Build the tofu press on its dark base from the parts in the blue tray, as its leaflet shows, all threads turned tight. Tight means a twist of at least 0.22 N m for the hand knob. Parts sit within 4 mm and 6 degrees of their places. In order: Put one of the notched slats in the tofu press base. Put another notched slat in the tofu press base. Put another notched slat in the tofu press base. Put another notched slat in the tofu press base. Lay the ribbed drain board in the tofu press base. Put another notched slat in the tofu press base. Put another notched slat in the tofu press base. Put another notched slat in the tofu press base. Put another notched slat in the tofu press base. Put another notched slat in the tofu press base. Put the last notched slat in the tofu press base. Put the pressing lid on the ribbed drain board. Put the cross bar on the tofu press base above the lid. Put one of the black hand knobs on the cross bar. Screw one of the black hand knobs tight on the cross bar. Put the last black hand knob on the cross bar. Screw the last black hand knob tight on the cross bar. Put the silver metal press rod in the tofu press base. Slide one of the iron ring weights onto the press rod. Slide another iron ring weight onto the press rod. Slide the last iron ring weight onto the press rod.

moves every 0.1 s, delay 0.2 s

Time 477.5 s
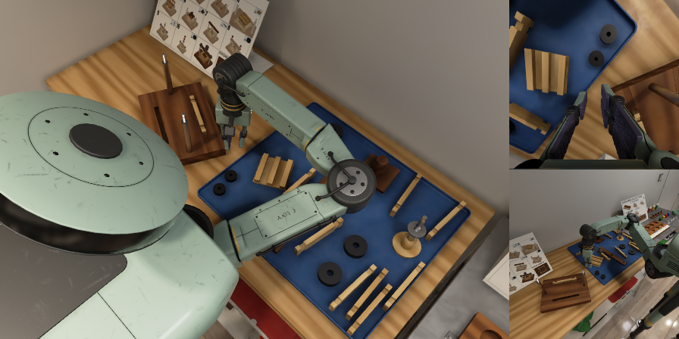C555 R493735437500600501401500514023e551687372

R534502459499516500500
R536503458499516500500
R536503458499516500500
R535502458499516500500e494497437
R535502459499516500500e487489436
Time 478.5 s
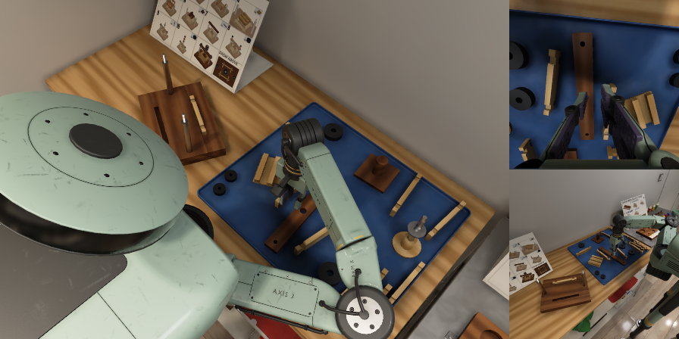C555 R530738393499600501426499567023e551690308

R526507470499512500500e476489465
R518509478500509500500e481492475
R510506488
hold
R500500500
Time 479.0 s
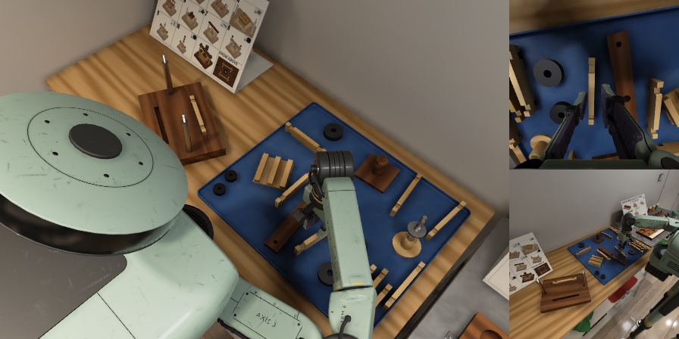C555 R543741377500600501441499581023e540690288

hold
R500501500
R500506501499501500500
R500512501
R499517501
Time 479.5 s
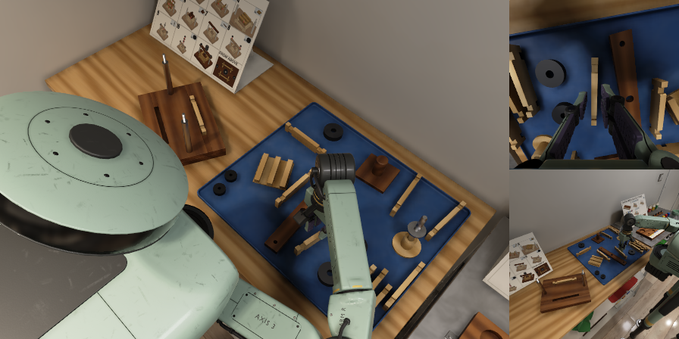C555 R543741377500600500441500581023e539690287

R500519500
R500517500
R500512500
R500506500
hold
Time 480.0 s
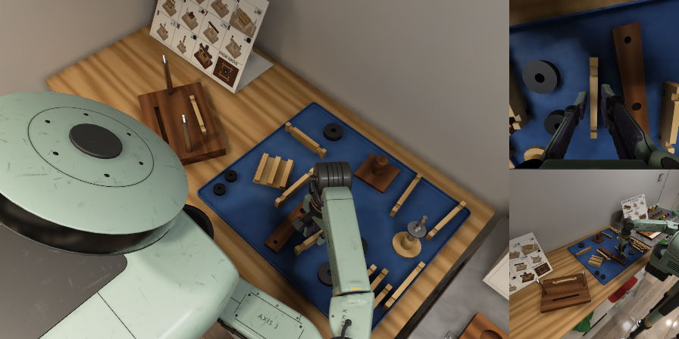C555 R543750377500600500442500581023e540694287

hold
hold
R500500500500500500477
hold
hold
hold
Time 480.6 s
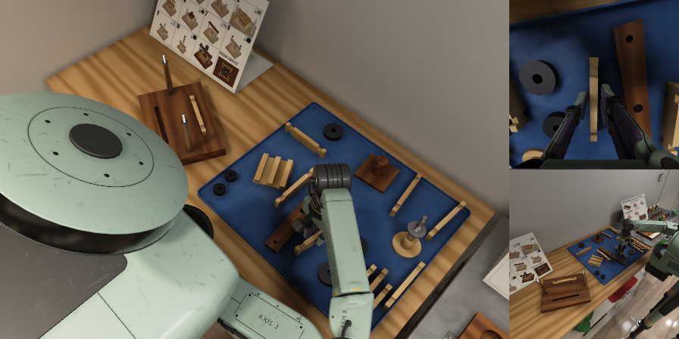C555 R543751377500600500442500581019e540695287

hold
hold
hold
hold
R499492502
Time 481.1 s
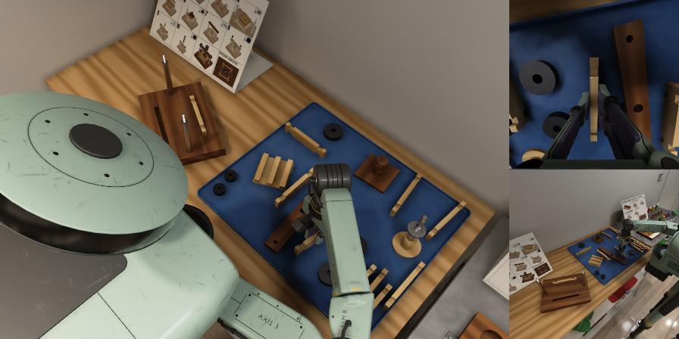C555 R543751377500600500442500581011e540695287

R498477505500499500500
R496468515500497500500
R491469528500495500500
R487477541500493500500
R484484548500492500500
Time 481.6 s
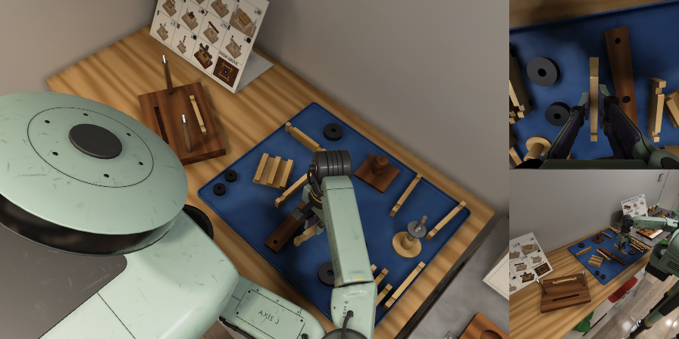C555 R542741382500600500440500580011e541691290

R481489552500491500500
R481493551501491500500
R479495551501490500500
R478496550501490500500
R476497550501490500500e505492556
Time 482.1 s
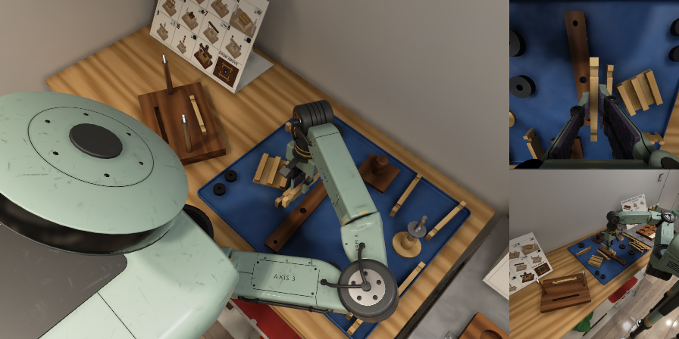C555 R533734407500600499428501570011e552683316

R475497550501489500500e501492556
R473497548501489500500
R472496547501488500500
R470496545501488500500
R467496544501487500500
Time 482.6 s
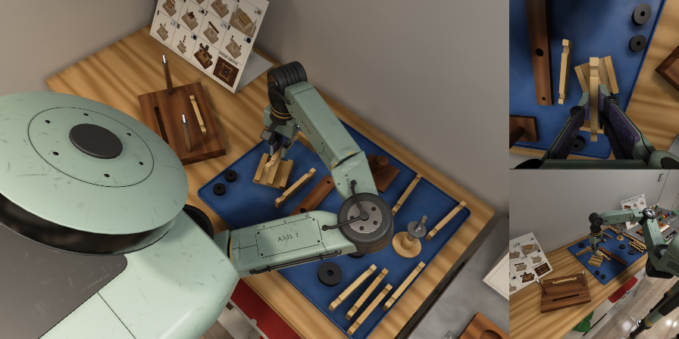C555 R520732433500600499416500554011e554679347

R464496543501486500500
R462496540501486500500
R459496536501486500500
R457496532501485500500
R454496529501484500500
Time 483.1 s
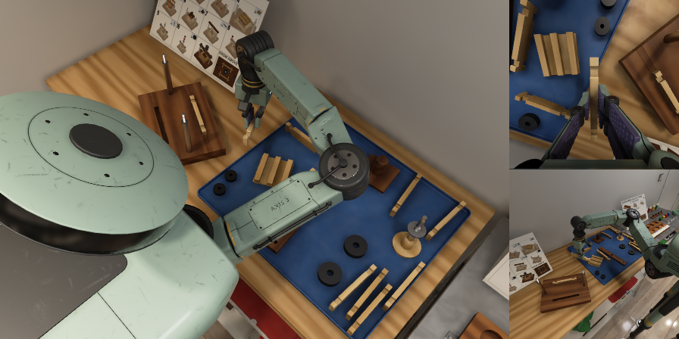C555 R503731453500600499406500535011e547678375

R451496525500484500500
R449495519500484500500
R446495513501484500500
R446496507501484500500
R445497502501484501500
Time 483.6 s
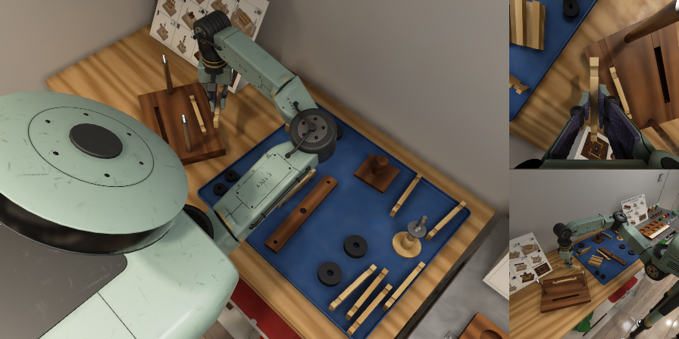C555 R476728467501600499400501505011e534678396

R445499497500485501500
R446501492500485500500e473497520
R451509489500487500500e476501518
R459521489500489501500e482507515
R471529491500492501500
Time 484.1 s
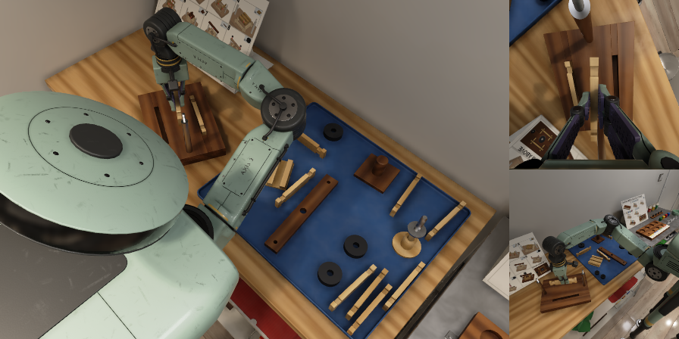C555 R448728466501600500403501477011e519677410

R484530494
R493522497
R498511499
hold
R500500500500499500500
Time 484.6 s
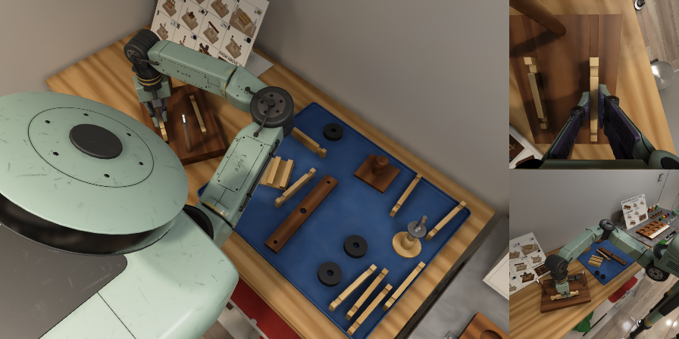C555 R437740463500600500405500468011e514682415

hold
hold
R500502500503500498500
R500504500505500496500
R500506500504500496500
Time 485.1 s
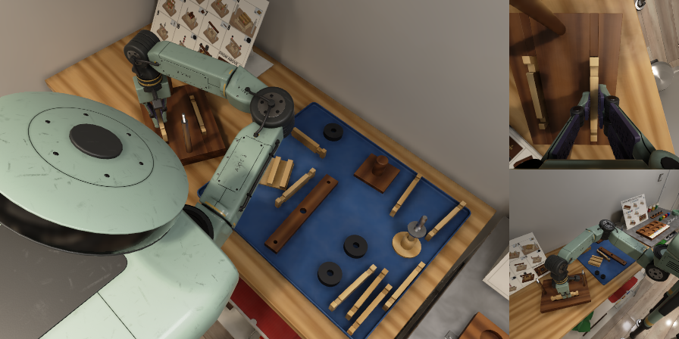C555 R437740463501600500405501467011e514682415

R500506500
R499505499
R498503498
R499503498500500501500
R501502499499500502500
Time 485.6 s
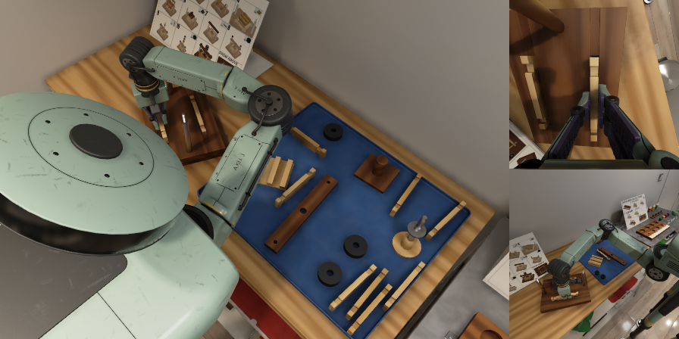C555 R436743463505600505406506468011e513681416

R502504500497500504500
R501506501496500504500
R501507502
R500506501499500501500
R500504500
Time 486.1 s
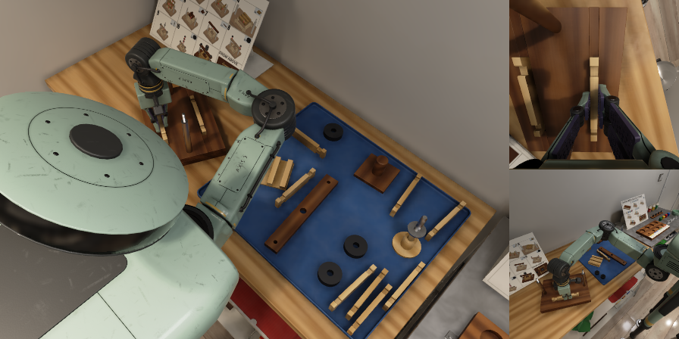C555 R437745463500600501405500468011e514684415

R500502500
R500501500
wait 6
R499501500500500500512
hold
hold
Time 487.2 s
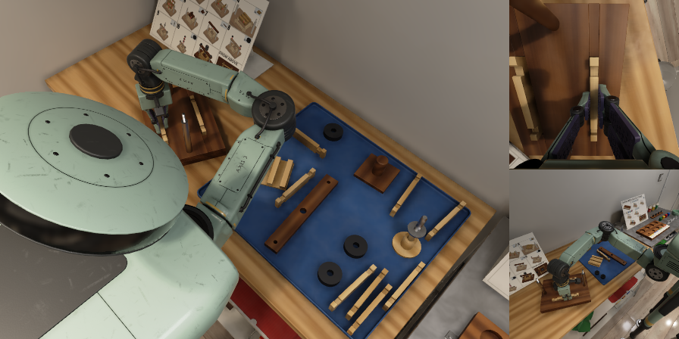C555 R437747463500600500405500467011e515686416

hold
hold
hold
R501491500
R501477500
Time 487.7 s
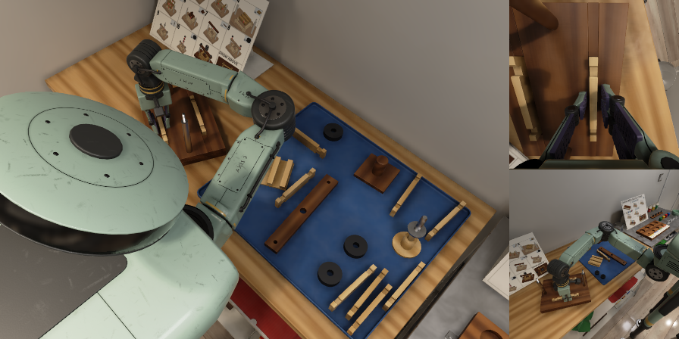C555 R436747463500600500405500467023e514686416

R507463499500502500500
R516456498500504500500
R530462497500508500500
R542475495499512500500
R550489492499514500500
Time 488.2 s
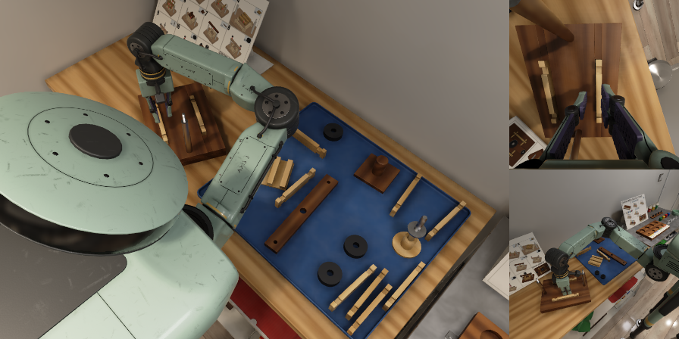C555 R441732462500600501404500471023e516680413

R554497491500516500500
R554501489500516499500
R553504487499516499500
R552506484499516500500
R550507483500516500500
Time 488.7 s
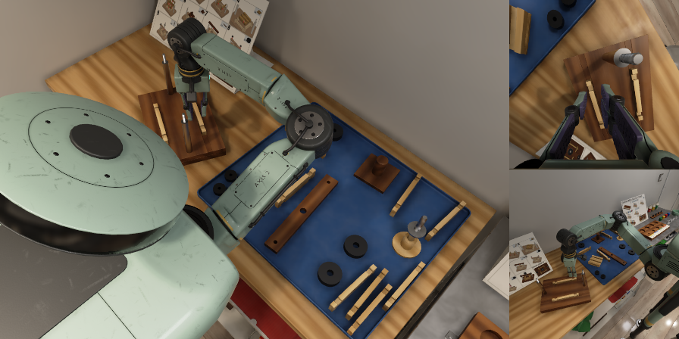C555 R467727458500600501400500498023e532677398

R550507481500515500500e525500459
R549507479499515499500
R549508477499516499500
R548508476500516500500
R547507474500516500500
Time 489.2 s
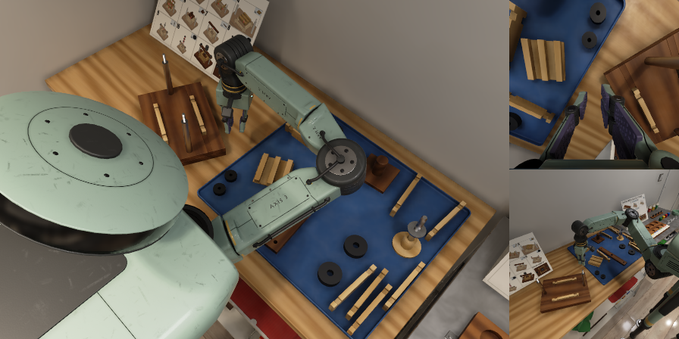C555 R494731448500600500403500526023e546678377

R547507472499516500500
R545508470499516500500
R544508468499515500500
R541507468500514499500
R539508468500515499500
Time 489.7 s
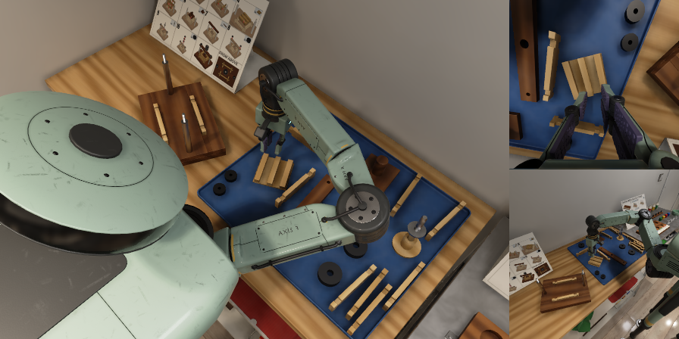C555 R518735433499600500415499552023e554681353

R533509472499513500500
R526512477499510500500
R515510486500505500500
R506506494500502499500
hold
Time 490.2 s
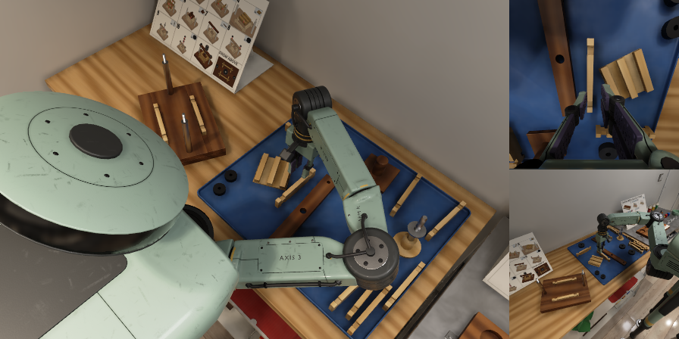C555 R535740419500600500428499570023e556685332

R500500500
hold
hold
R500506500
R500513501
R500519501500501501500e501505502
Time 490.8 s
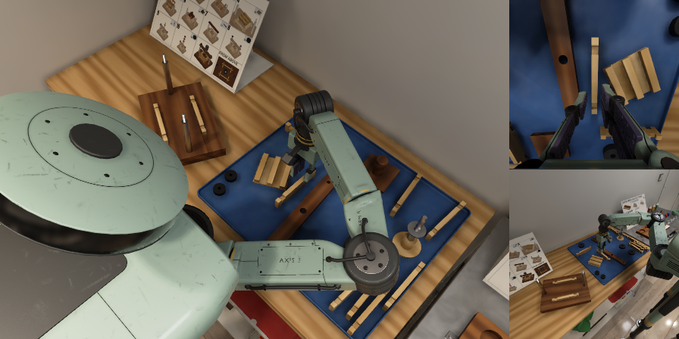C555 R536741418500600500429500570023e556685330

R500521501
R500518500500500500500
R500513500
R500507500
hold
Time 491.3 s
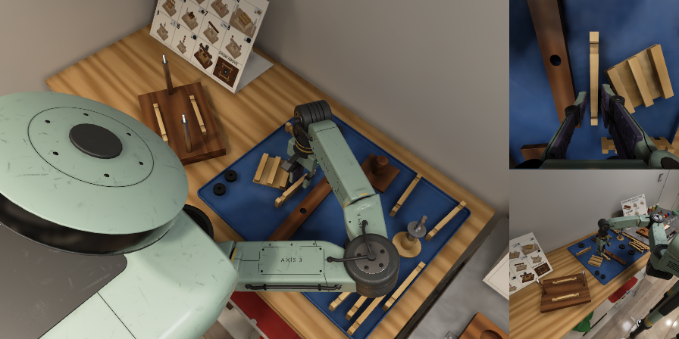C555 R536750419500600500429500571023e556688330

hold
hold
hold
R500500500500500500477
hold
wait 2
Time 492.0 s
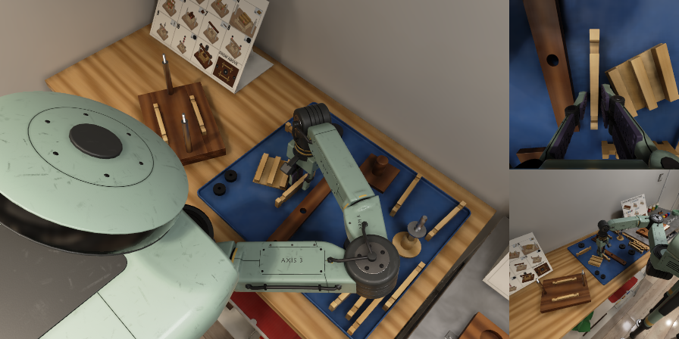C555 R536752419500600500429500571023e557689330

hold
hold
hold
hold
R500497500
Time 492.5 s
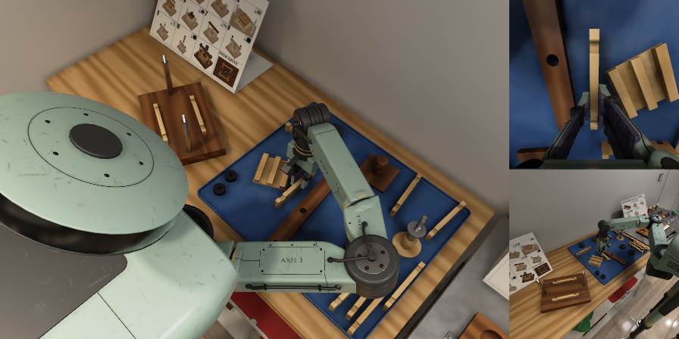C555 R536752419500600500429500571011e557689330

R500484500
R499470503
R495466512500501500500
R490472523499502500500
R484482536499504500500
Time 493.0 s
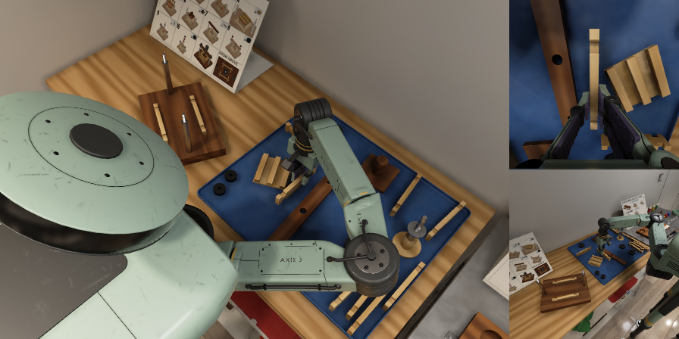C555 R536747419500600500429500571011e556686330

R479488546500505500500
R474492550501506500500
R472494548501506500500
R468494546501507500500
R465494543501507500500
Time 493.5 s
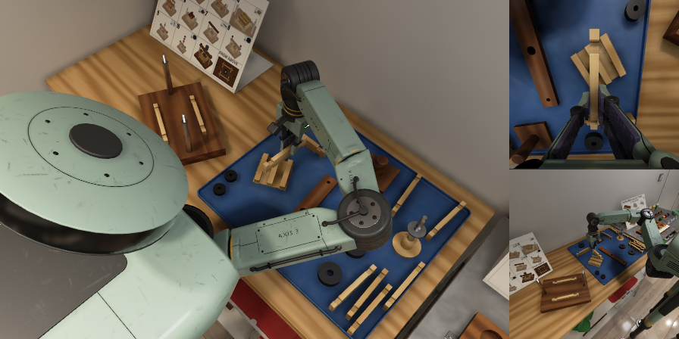C555 R527736438500600499434501575011e554680352

R461493540501507500500
R458493535501507500500
R453493529501508500500
R450493522501508500500e481503537
R447492514501508500500e481504533
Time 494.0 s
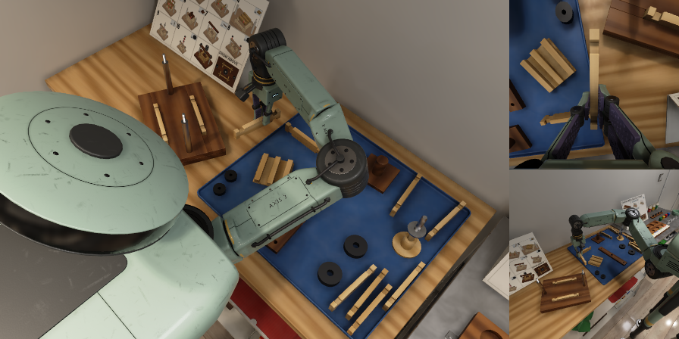C555 R508732460500600499444500583011e545676378

R446493508500509500500
R446493499500508500500
R445493493500507501500
R448495487501507501500e487504518
R451498484500506501500e488507518
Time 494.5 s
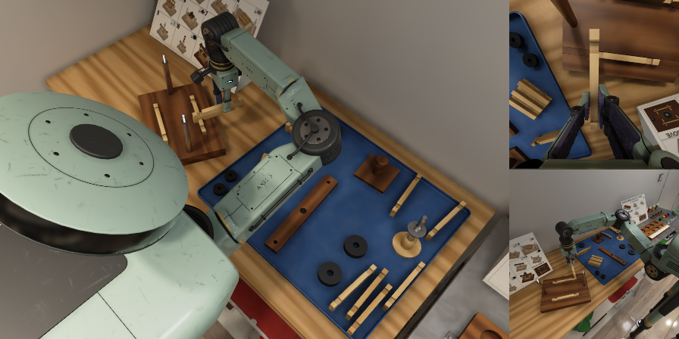C555 R480728466501600499458501591011e534675394

R464510485500505500500e492508513
R476520489e495506508
R489527494500501501500
R496527498
R500517500
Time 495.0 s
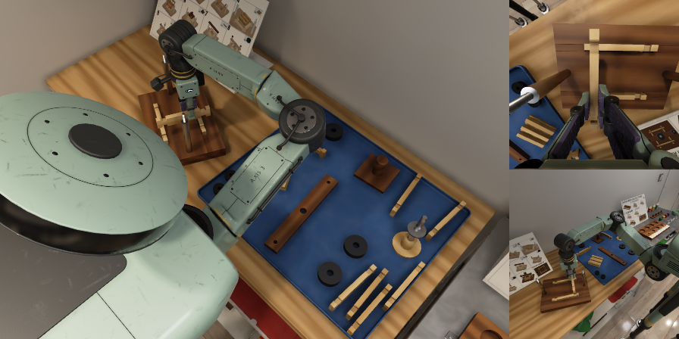C555 R459731459501600500467500594011e528677401

R500506500
hold
hold
R501502500500501500500
R501505500
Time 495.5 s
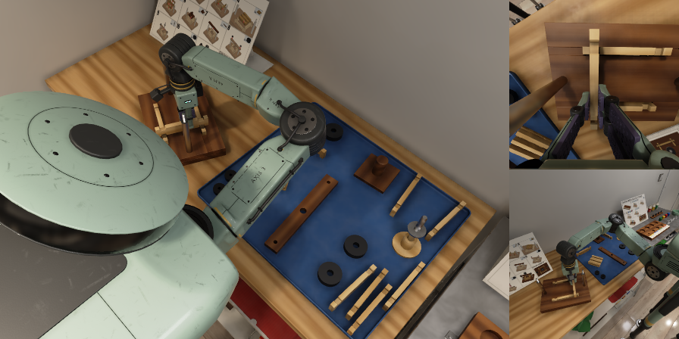C555 R458739459500600500467500594011e529680402

R501506500
R501506500
R500507500
R500507501
R500506501
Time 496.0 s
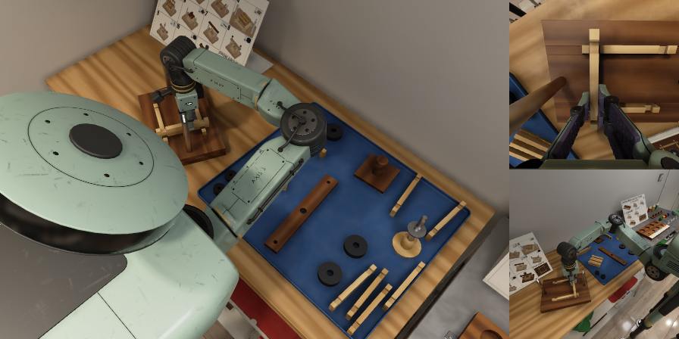C555 R458741459500600500468500595011e530681402

R500505500
R500504500
hold
hold
hold
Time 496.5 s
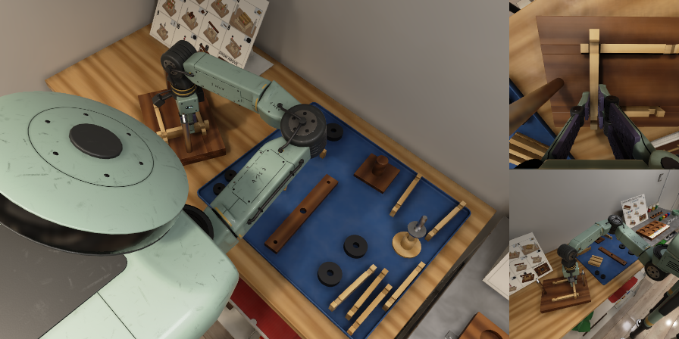C555 R458744459500600500468500595011e530682403

R500500500499500500512
hold
hold
hold
hold
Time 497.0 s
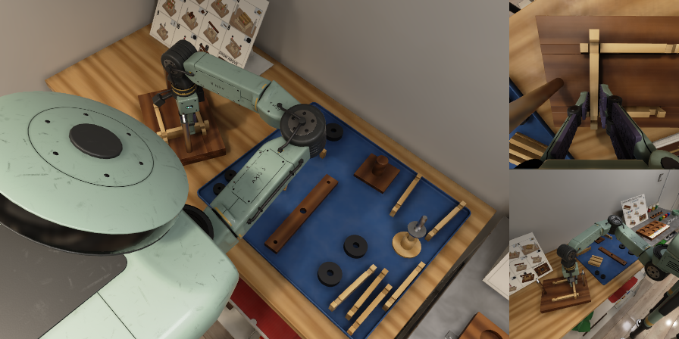C555 R458744459500600499468500595021e530682403

hold
R500491500
R500475500
R500460500
R500450500
R505452501500502499500
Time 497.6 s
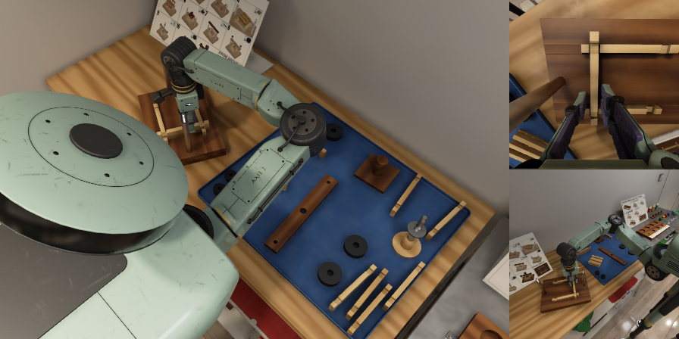C555 R458740459500600499468500595023e529680402

R514463503500505499500
R527479505500510500500
R540495507500515500500
R548507508500519500500
R552512508500520500500
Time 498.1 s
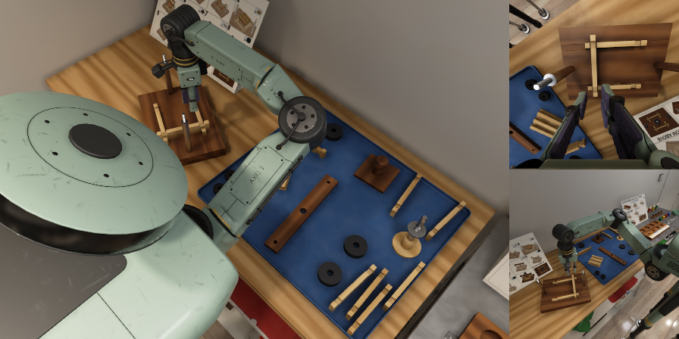C555 R464719460500600500474500597023e529671398

R551513506500520500500
R551513504500520500500
R550513502500519500500
R550514501500519499500
R550514500500520499500
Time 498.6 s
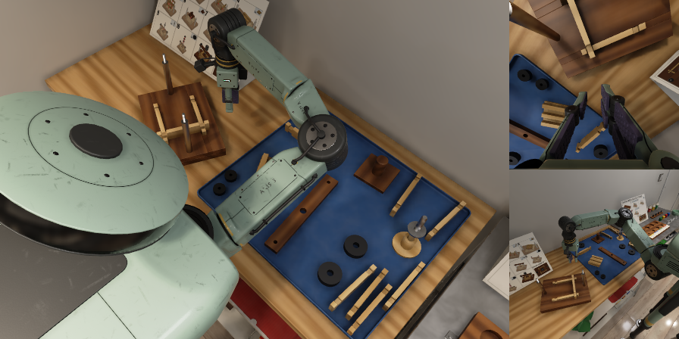C555 R490724463499600500509500600023e539674388

R549513498500520500500
R548513496500519500500
R548513495500519499500
R548514494500519499500
R547513493501519500500
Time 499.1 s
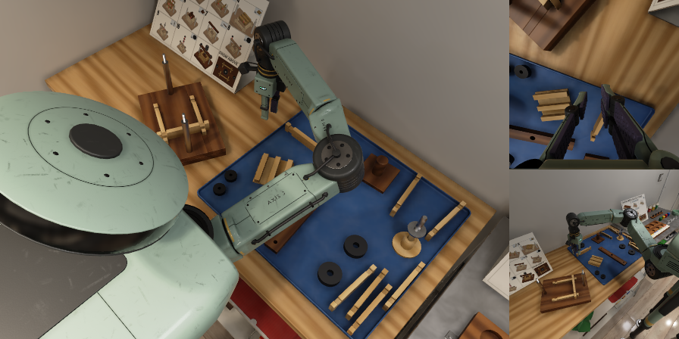C555 R515731463499600500543501590023e546678378

R539514492501516500500
R531515493500513500500
R519514495500508499500
R509507498500504499500
hold
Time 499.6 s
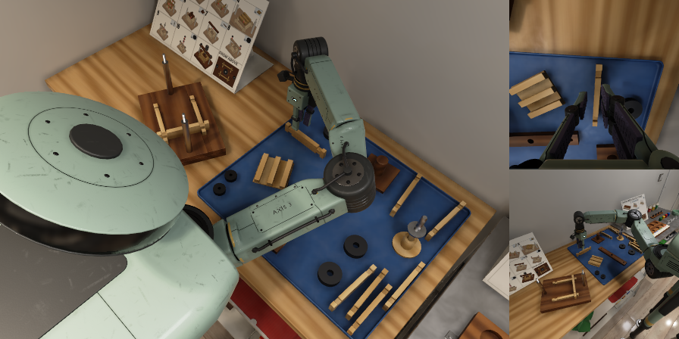C555 R537739459499600500568501573023e550681370

hold
hold
hold
R500507500
R500514500
R500520500
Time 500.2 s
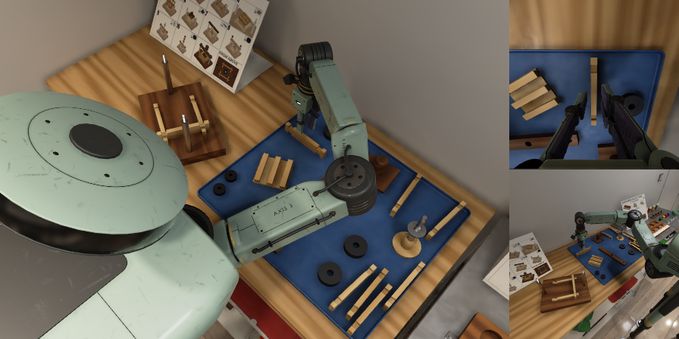C555 R539741459500600500571500571023e551682369

R500521500
R500519500
R500514500
R500507500
hold
